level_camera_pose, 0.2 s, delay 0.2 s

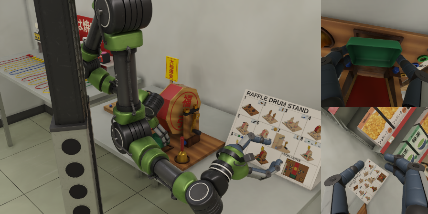R 274 527 812, 92 4 39, 24 71 -66, 42, tips 0 -30 145, 12 29 147, -12 29 147. L -44 833 1434, 26 94 20, -72 5 69, 95, tips 0 54 145, 12 -58 147, -12 -57 147. Base. Camera 905, -1 43 90, 100 3 0
R569632453592504539524571434042t500500500i500500500m500500500 L489708608526594520428505569095t500500500i500500500m500500500 B500500500

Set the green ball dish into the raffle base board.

Rm500501500 L490711610524594524431500572080t500483500i500515501m500515501
